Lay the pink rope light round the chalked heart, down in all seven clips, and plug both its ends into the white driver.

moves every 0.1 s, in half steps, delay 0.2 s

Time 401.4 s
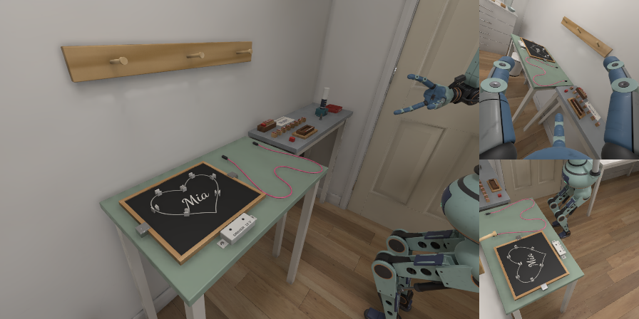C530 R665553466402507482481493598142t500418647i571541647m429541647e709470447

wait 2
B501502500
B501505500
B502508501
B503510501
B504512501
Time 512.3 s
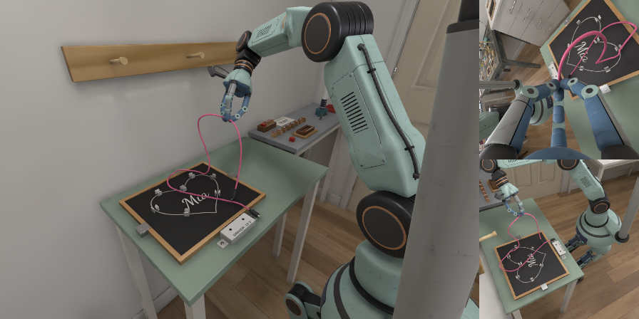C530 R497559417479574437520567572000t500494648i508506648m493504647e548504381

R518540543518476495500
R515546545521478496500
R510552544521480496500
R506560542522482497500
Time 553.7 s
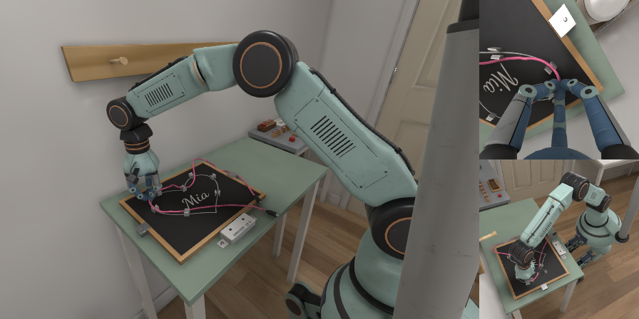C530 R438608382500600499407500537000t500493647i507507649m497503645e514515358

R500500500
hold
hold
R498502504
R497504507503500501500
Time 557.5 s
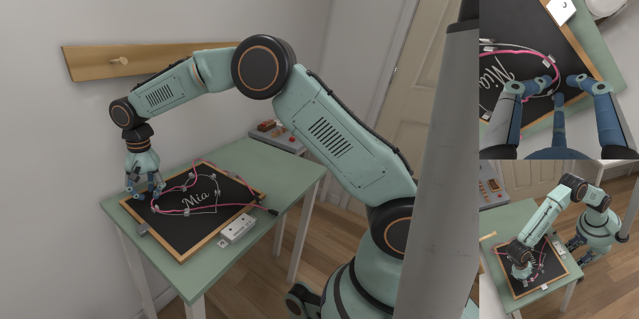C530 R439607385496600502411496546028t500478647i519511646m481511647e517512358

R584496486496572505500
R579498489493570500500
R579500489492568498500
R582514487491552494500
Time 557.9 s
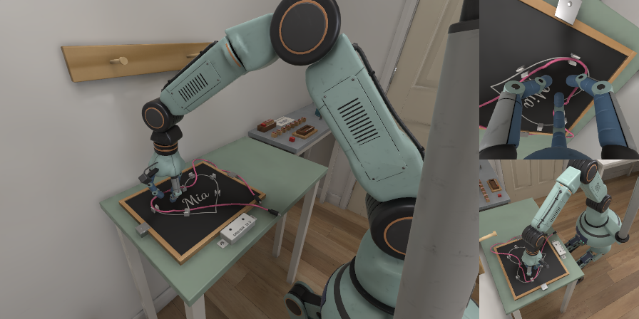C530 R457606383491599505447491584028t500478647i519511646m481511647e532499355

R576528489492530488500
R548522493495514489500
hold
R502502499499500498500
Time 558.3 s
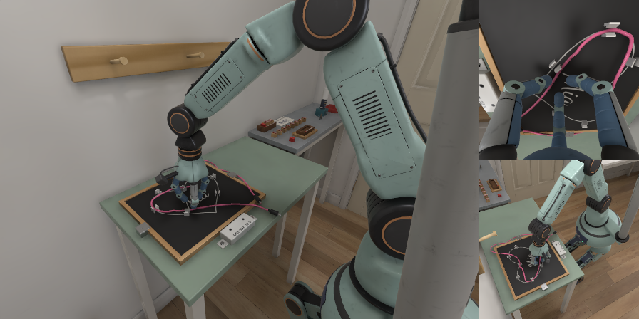C530 R472610380497600502471498596028t500478647i519511646m481511647e537495354

hold
R500502500t500501500m501499500
R499512503498496497500t500505499i495497498m506497498
R501524504498494494500t500501500i499500500m501499500
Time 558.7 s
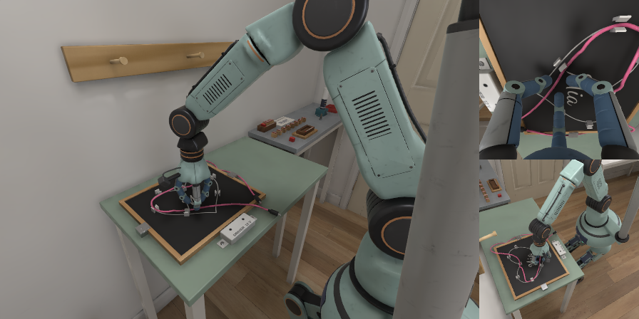C530 R472610380497600501471498596027t500478647i519511646m481511647e537496354

R501524504i499500500
R501516502500498500500
R500506500
Rm499501500
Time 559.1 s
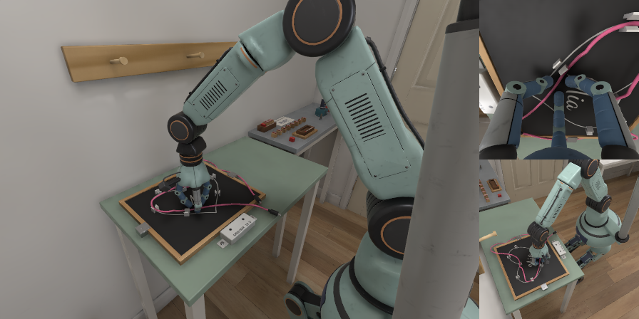C530 R473615381500600500468500595024t500480646i517510646m483510646e534498356

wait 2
R500504500t500505500i497498500m504498500
R500506500
hold
Rt500505500i497498500m504498500
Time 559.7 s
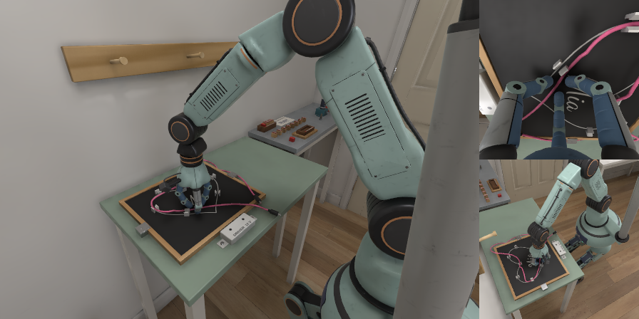C530 R473615381500600500468500595020t500482647i515509646m485509646e534498356

Rt500505500i497498500m504498500
Rt500505500m504498500
Rt500505500i497498500m504498500
Rt500505500i497498500m504498500
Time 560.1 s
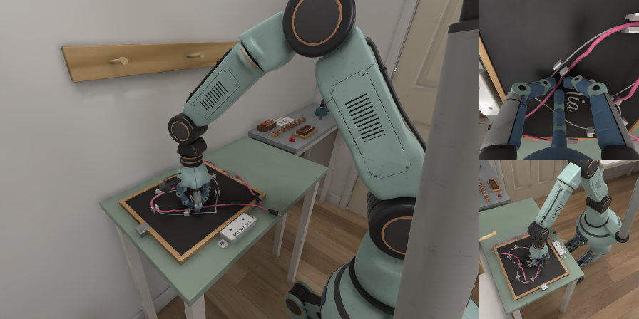C530 R473615381500600500468500595010t500487647i512507646m489507646e534498356

Rt500505500i497498500m504497500
Rt500505500i496498500m504497500
Rt500505500i496498500m504497500
Rt500506500i496497500m505497500
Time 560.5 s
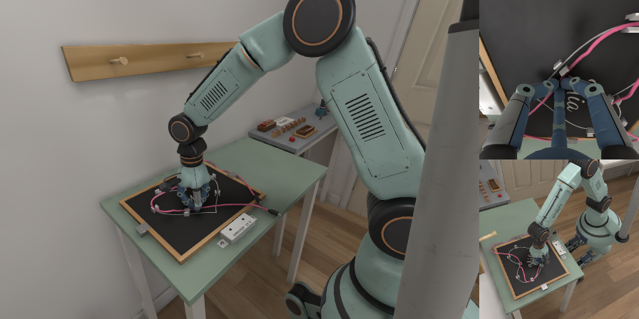C530 R473615381500600500468500595004t500491647i510506647m492505647e534498356

Rt500507499i495497500m506497499
Rt500508499i495496500m507496499
Rt500503498i494496499
Rt500509495i491495495m510494494
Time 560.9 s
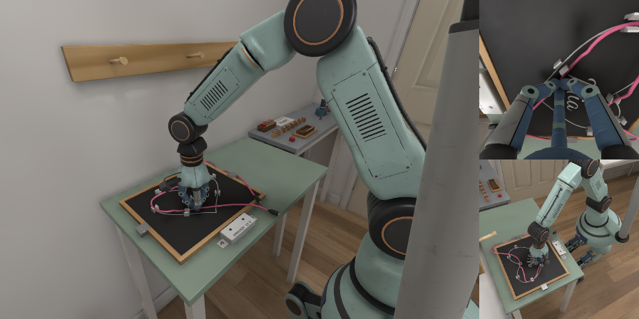C530 R473614381500600500468500595000t500493649i508505648m493504649e534498356

Rt500520488i479488485m522487484
Rt500529482i469483474m532482473
Rt500531479i466481469m533481469
Ri466481470
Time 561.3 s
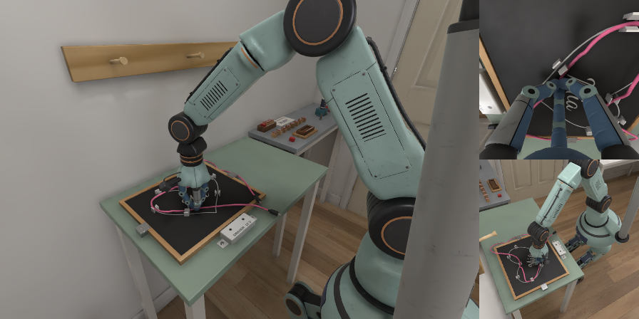C530 R473614381499600500468500595000t500495648i507503648m495504648e534498356

hold
Rt500529480m531479470
R500502500
R500490500
R500480500499506498500
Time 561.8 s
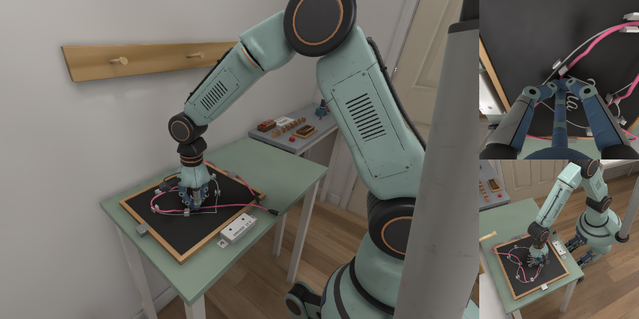C530 R473614381499600500468500595000t500495648i507503648m497505648e534498356

R500474500500514500500
R499480496500522500500
R501490490500528500500
R501498487502530499500
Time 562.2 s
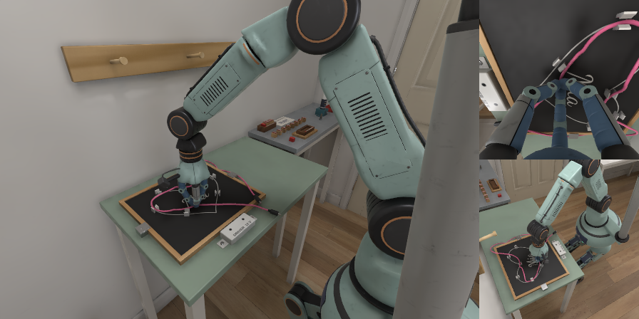C530 R472610381500600500475500597000t500496648i507503648m497505648e536496355

R501502487502530499500
R500502486500530500500
R500500486500530500500
R501500487500530500500
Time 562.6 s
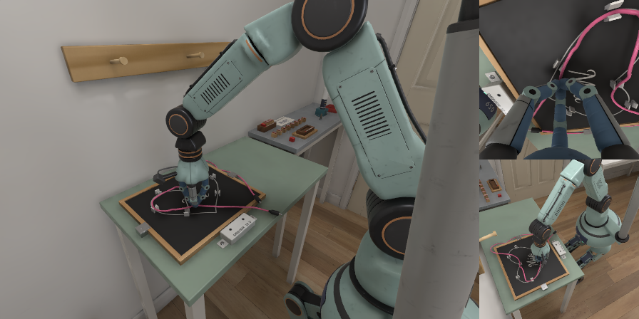C530 R473610378500600500497500600000t500496648i507503648m497505648e537496354

R501502487500528500500
R501502490500520500500
hold
hold
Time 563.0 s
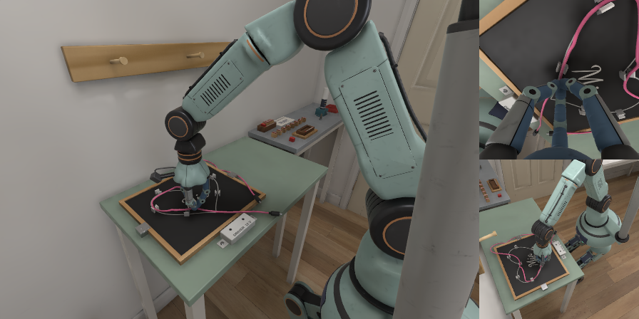C530 R473610375500600500518500598000t500496648i507503648m497505648e537495353

R501502502
R502506506
R501510504
R501514502
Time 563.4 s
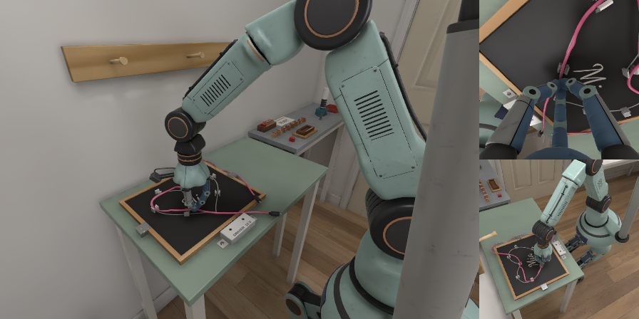C530 R473611376500600500520500598000t500496648i507503648m497505648e537495353

R500516500
R500516500
R500512500
R498508501
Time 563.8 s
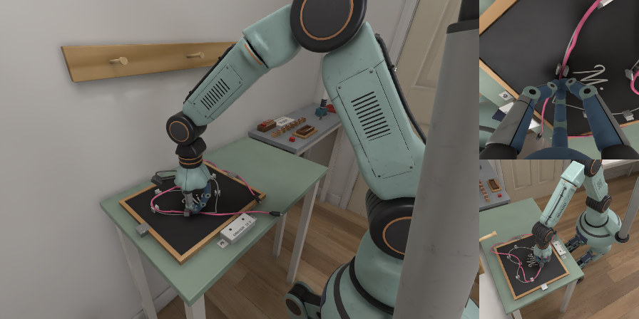C530 R473614376500600500520500598000t500496648i507503648m497505648e535497354

R498506501
hold
hold
R500504500t500528481i468482472m530480472
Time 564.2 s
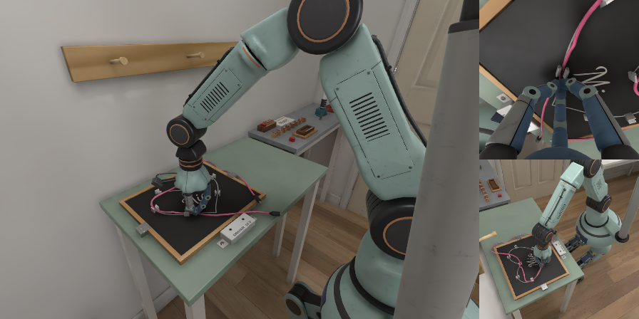C530 R473614376500600500520500598000t500496648i507503648m497505648e535497354

Rt500515489i480489483m518487483
R503502501t500494497i500500495m497498495
Rt500483500i512507499m485505499
R504500499t500482499i513509500m483507500
R504500499m487507502
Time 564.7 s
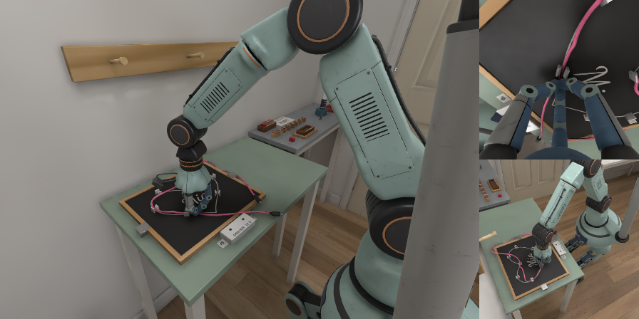C530 R474615376500600500520500598010t500486647i511505645m490506645e535497354

R503498501t500495500i505504501m494504501
R503494501t500500501
R503482501
R498472504t500501500
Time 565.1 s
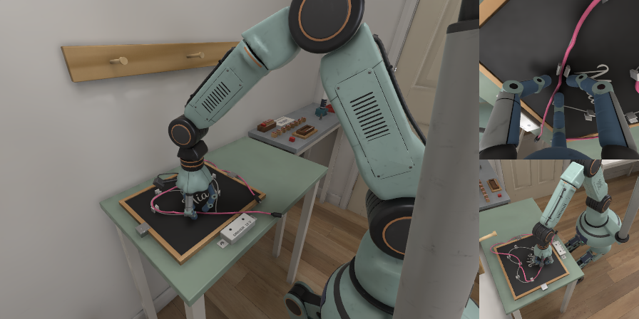C530 R474614376500600500520500598029t500477647i519511647m481511646e536496354

R479460516500488500500
R462454530499472498500
R457468537499450498500
R459488539497430499500
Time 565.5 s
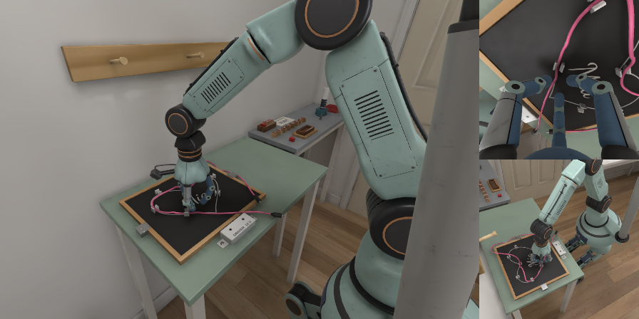C530 R470606379500600500510500599028t500478647i519511647m481511646e537496354

R463500538497422499500
R464502540497422499500
R466502539498422501500
R464502540498422501500
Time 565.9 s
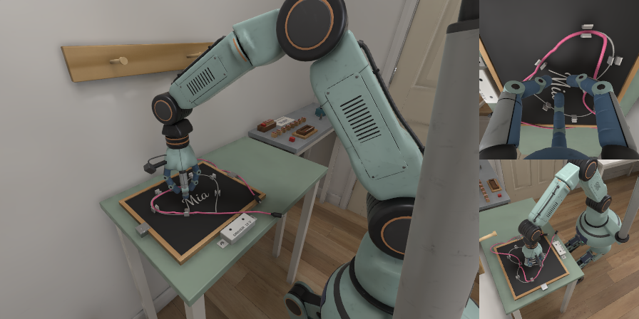C530 R461604389502600499451502587028t500478647i519511647m481511646e530501358

R457506544499434503500
R453510549501448504500
R471508533502470503500
R489502512
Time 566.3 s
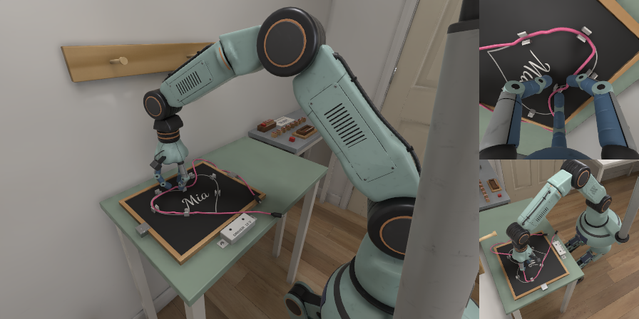C530 R453605397501600499419501559028t500478647i519511647m481511646e523509363

hold
hold
R502512499490500507500t500501500i499499500
R502522499480500513500t500505498i493496497m506496498
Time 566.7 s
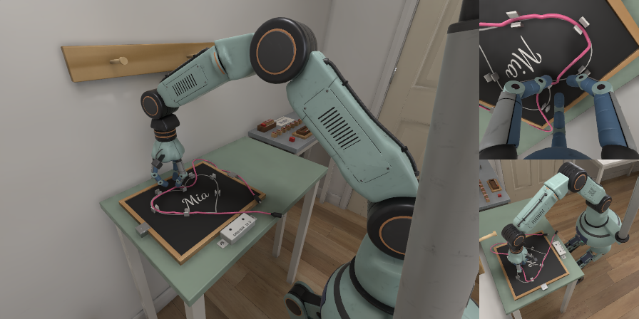C530 R452605399500600500417500555028t500478647i519511647m481511646e522510363

R501522502482502512500t500501500i499499500m500499500
R501518502487500509500t500506498i492495497m508495497
R500510500493500504500t500498501i502501501m499501501
hold
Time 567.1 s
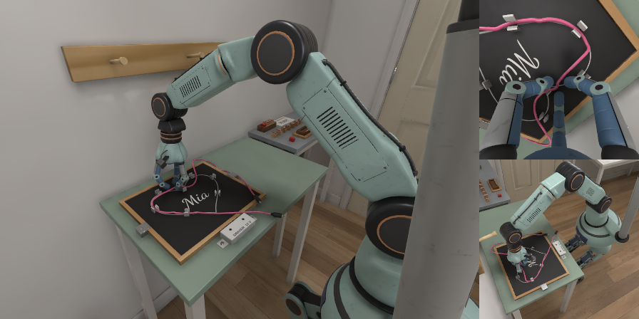C530 R452610398492599488417500555018t500482645i514508645m485508645e523511367

Rt500497501
hold
Rt500505500i497498500m503498500
R500502500
R502504499i496498500m504498500
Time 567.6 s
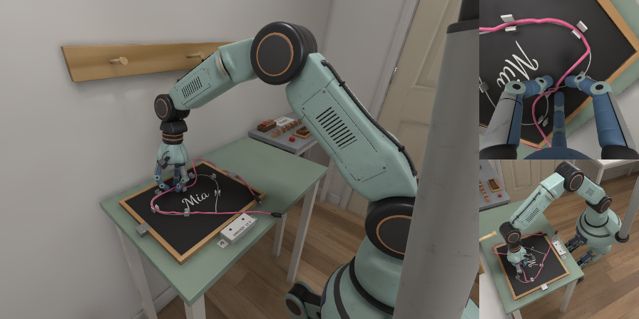C530 R452610398492599487417500555023t500480646i517510646m483510646e523511367

Rt500505500i496498500m504498500
R500500500t500505500m504498500
Ri496498500m504497500
Rt500505500i496498500m505497500
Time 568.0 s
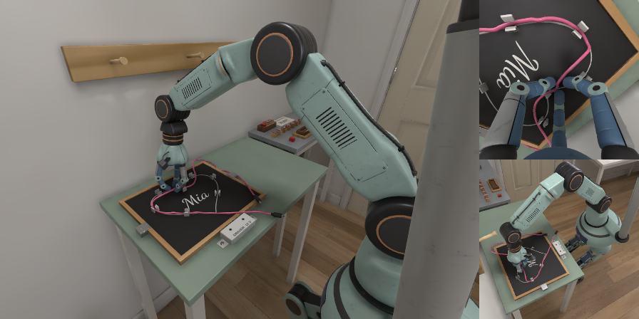C530 R452611398492599487417500555014t500486647i513507646m487508647e523511367

Rt500505500i496497500m505497500
Rt500506500i495497500m505496500
Rt500507499i494496499m506496499
Rt500508499i493496499m506496499
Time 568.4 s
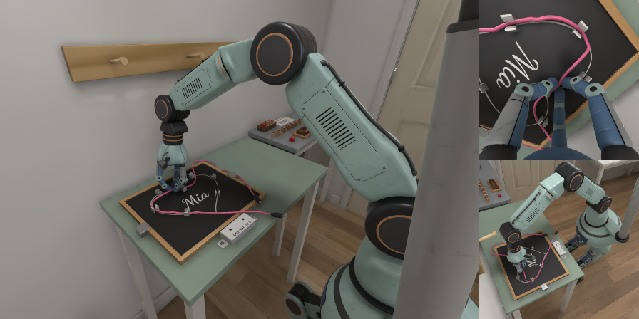C530 R452610398492599487417500555007t500490648i511507648m491506648e523511367

Rt500509498i497498498m507495498
Rt500504498m508495498
Rt500511494i487492493m512492493
Rt500521487i475485483m523485482
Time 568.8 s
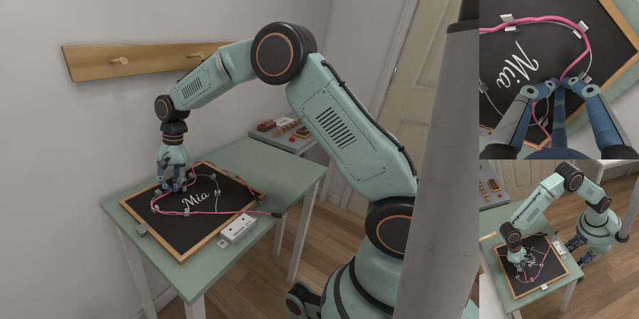C530 R452610398492599487417500555004t500492649i511507649m493506649e523511367

Rt500530480i465480472m532480470
Rt500531479i464480470m534479468
hold
hold
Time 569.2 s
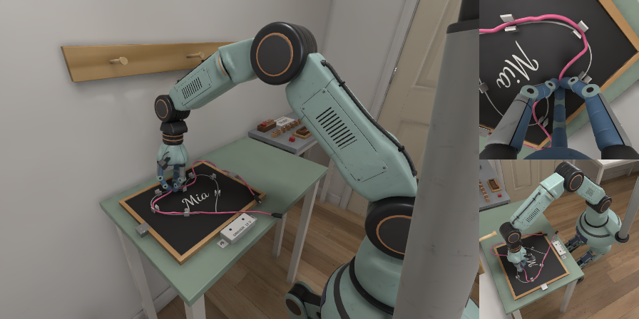C530 R452610398492599487417500555001t500492649i509504648m494505649e523511367

R495498503501514497500
R492498505504530495500
R489498505506536494500
R489498505506536494500
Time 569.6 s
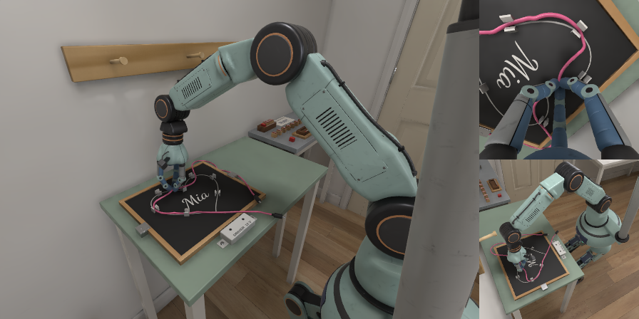C530 R451610399492599488421501561001t500493649i509504648m494505649e523511367

R488498508506536494500
R488498508506536494500
R489500505504536495500
R489500502504534495500
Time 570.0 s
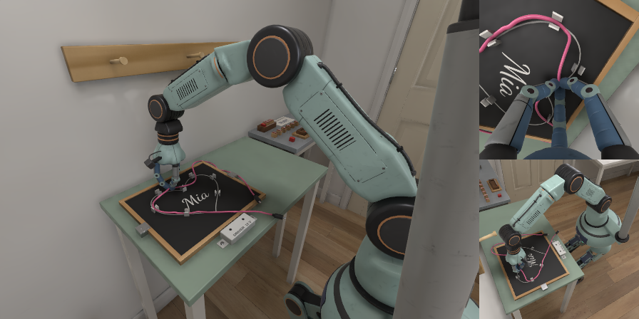C530 R448610400495600495444501583001t500493649i509504648m494505649e521513366

R489500502505536492500
R488500503504536495500
R488500503504536495500
R489500502504532495500
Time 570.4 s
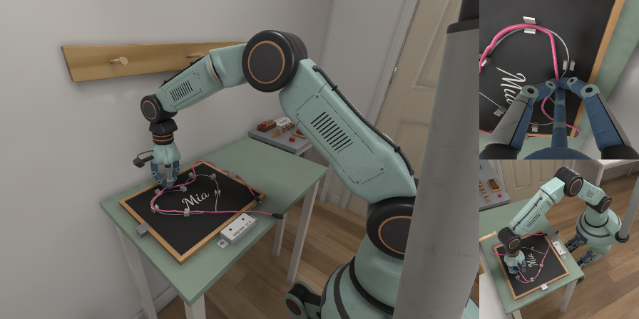C530 R446610401498600498465501594001t500493649i509504648m494505649e518515366

R493502500502520496500
R497500499
hold
hold
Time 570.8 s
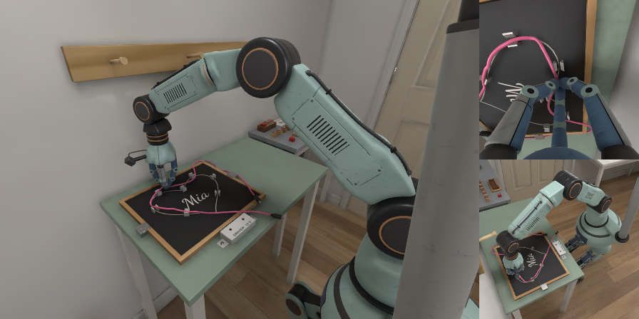C530 R445610401500600500483500599001t500493649i509504648m494505649e516517366

R498502501500512500500
R497502502500526500500
R497502502500530500500
R497502502500526500500
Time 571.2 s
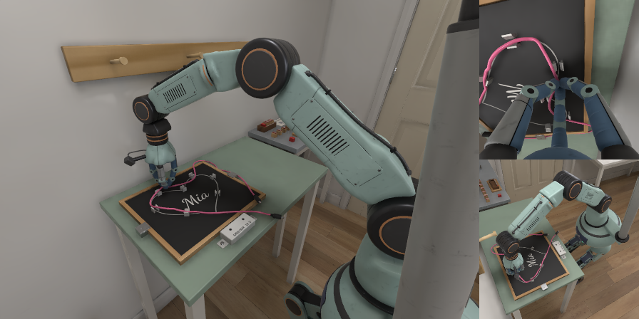C530 R444610402500600500490500599001t500493649i509504648m494505649e516518366

R498502501500516500500
hold
R500500500
hold
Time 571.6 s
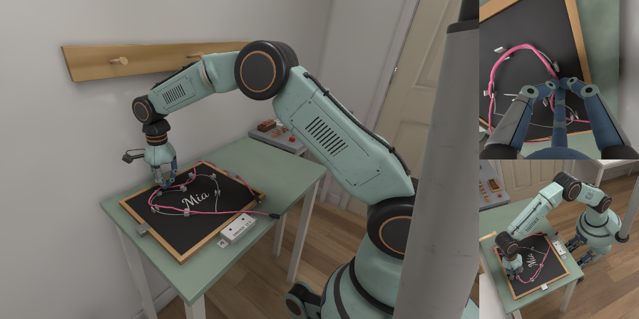C530 R444610402500600500505500600001t500493649i509504648m494505649e516518366

R500500500500504500500
R502502499500522500500
R505504497502538499500
R504504499505536497500
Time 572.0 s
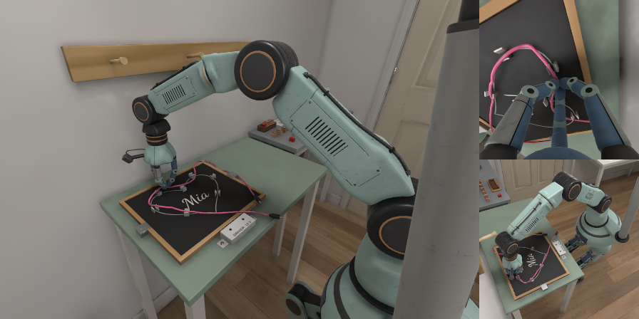C530 R444611402500600500512500599001t500493649i509504648m494505649e516518366

R502504499508526495500
R499508498510514493500
R499512498509504492500
R499512498511500491500
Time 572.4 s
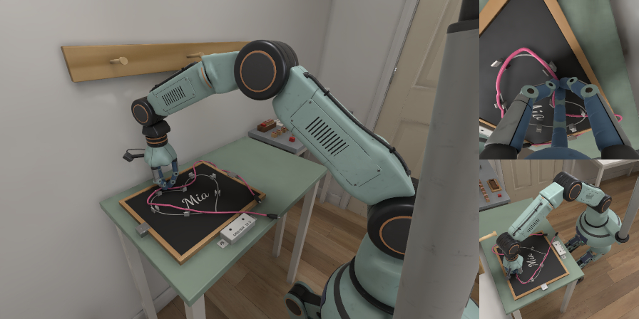C530 R445612402504600504532495595001t500493649i509504648m494505649e515518365

R497510499509500492500
R498508497507500496500
R498508497
hold
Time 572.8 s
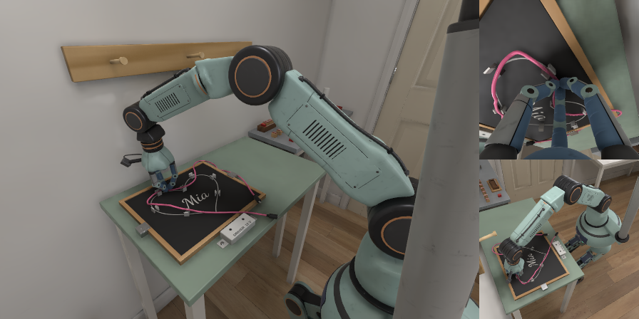C530 R445613402509599510532488594001t500493649i509504648m494506649e512520363

hold
R503506501495486503500
R506506501491474508500
R506508501491476508500
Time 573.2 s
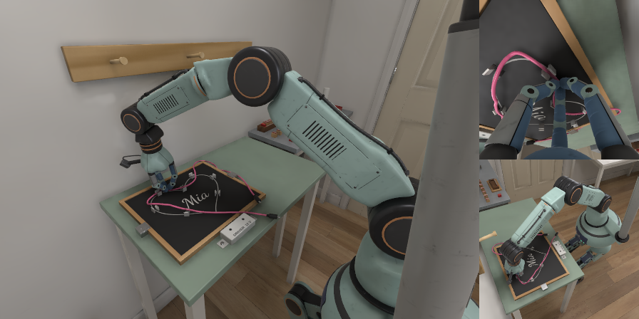C530 R445613401509599511531487594001t500493648i509504648m494506649e513520363

R504508499493482504500
R503510501497490502500
hold
Rm533479469
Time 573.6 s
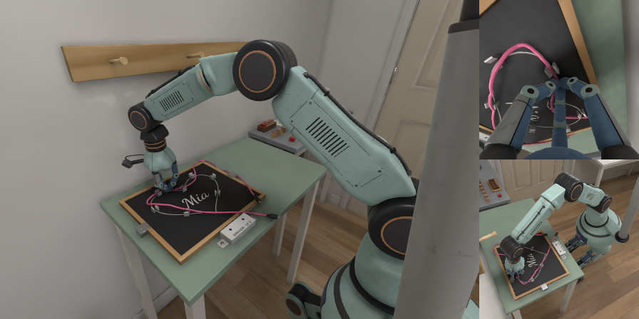C530 R445613401503600507515492599000t500493648i509504648m494505649e515518364

hold
R503508501501498497500
R500504500505494490500
R497502499513492480500
R496500501517490475500
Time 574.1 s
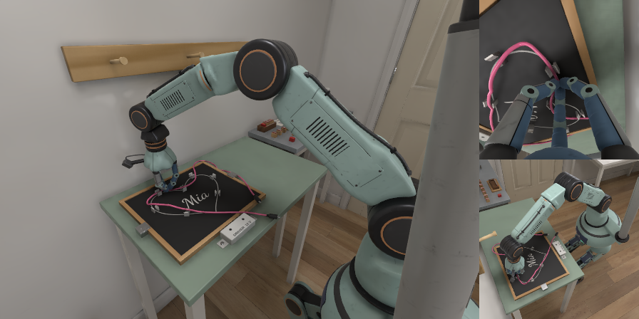C530 R445613401506599509513491599000t500493648i509504648m494505649e514519364

R494502499516490473500
R494504499513492480500
R496506498510494486500
R499506498505496492500
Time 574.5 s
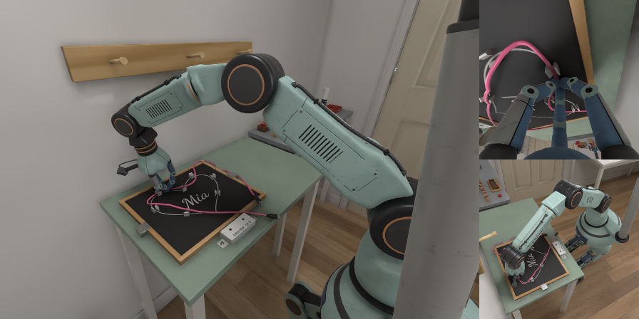C530 R445613402521596519505479598000t500493648i509504648m494506649e507526361

R500508500
hold
Rt500526482
hold
